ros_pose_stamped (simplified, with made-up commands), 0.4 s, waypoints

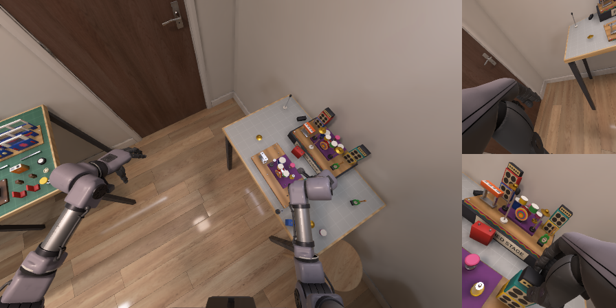R 384 -368 944, 0 0 -100, 52 -86 0, 17, tips 15 29 125, 22 61 125, 5 61 125, -12 42 56, -28 39 51. L 419 392 1031, 0 0 -100, -93 37 0, 96, tips 15 12 123, 26 -105 124, 5 -106 125, -16 -106 122, -40 -102 103. Base. Head 0 69. Camera 216 0 1707, 36 0 -93, 0 -100 0
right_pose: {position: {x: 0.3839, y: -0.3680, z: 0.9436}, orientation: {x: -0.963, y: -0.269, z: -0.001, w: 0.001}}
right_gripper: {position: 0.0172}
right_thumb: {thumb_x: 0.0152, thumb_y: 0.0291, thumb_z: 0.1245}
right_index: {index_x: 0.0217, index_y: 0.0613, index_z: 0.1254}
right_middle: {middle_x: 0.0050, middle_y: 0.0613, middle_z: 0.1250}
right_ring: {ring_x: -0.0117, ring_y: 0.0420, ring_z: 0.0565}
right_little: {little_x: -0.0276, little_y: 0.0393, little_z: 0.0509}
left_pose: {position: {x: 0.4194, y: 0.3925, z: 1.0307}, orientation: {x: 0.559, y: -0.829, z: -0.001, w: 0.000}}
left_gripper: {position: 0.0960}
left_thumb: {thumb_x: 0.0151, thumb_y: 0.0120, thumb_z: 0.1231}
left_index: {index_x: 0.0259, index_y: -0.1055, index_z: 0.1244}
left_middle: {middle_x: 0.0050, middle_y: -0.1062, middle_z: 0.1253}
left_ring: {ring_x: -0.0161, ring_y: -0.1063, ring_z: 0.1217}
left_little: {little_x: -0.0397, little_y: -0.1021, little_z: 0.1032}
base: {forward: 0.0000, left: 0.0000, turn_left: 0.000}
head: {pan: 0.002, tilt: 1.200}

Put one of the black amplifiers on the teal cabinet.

right_pose: {position: {x: 0.3839, y: -0.3680, z: 0.9377}, orientation: {x: -0.963, y: -0.269, z: -0.002, w: 0.001}}
right_gripper: {position: 0.0027}
right_thumb: {thumb_x: 0.0160, thumb_y: 0.0424, thumb_z: 0.1213}
right_index: {index_x: 0.0207, index_y: 0.0540, index_z: 0.1230}
right_middle: {middle_x: 0.0050, middle_y: 0.0553, middle_z: 0.1231}
right_ring: {ring_x: -0.0115, ring_y: 0.0412, ring_z: 0.0569}
right_little: {little_x: -0.0273, little_y: 0.0393, little_z: 0.0509}
left_pose: {position: {x: 0.4194, y: 0.3924, z: 1.0307}, orientation: {x: 0.559, y: -0.829, z: -0.001, w: 0.000}}
left_thumb: {thumb_x: 0.0150, thumb_y: 0.0119, thumb_z: 0.1231}
left_index: {index_x: 0.0259, index_y: -0.1054, index_z: 0.1244}
base: {forward: 0.0002, left: 0.0000, turn_left: 0.000}
